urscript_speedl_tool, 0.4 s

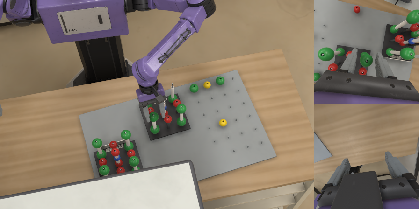R -664 1453 745, 0 100 0, -99 0 -12, 94. L -71 1559 777, 12 91 -41, -96 0 -29, 47. Base. Camera 2542, -4 88 47, 100 4 0

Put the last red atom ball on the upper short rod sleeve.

speedl(in_tool([0.000, 0.000, 0.000, 0.00, 0.00, 0.00]), a=5) # right
rq_move(0) # right
speedl(in_tool([0.177, -0.071, 0.111, 0.02, 0.00, 0.01]), a=5) # left
rq_move(141) # left
set_base([0.000, 0.000, 0.000])
